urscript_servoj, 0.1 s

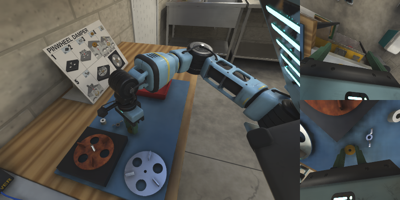R joints 142 53 -101 98 -79 91 -4, 542 -303 31, 0 0 -100, 75 -66 0, 31. L joints 137 42 -65 114 -67 115 -101, 422 192 166, 0 0 -100, 0 100 0, 110. Torso joints 270. Base. Camera 414 64 510, 10 -74 -67, -99 -10 -4
servoj([2.4846, 0.9194, -1.7558, 1.7150, -1.3847, 1.5941, -0.0692]) # right
rq_move(184) # right
servoj([2.3982, 0.7364, -1.1407, 1.9910, -1.1635, 2.0095, -1.7598]) # left
rq_move(0) # left
set_torso([0.270])
set_base([0.000, 0.000, 0.0000])

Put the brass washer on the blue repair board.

servoj([2.4735, 0.9218, -1.7580, 1.7190, -1.3928, 1.5838, -0.0675]) # right
rq_move(205) # right
set_base([0.000, 0.000, -0.0001])
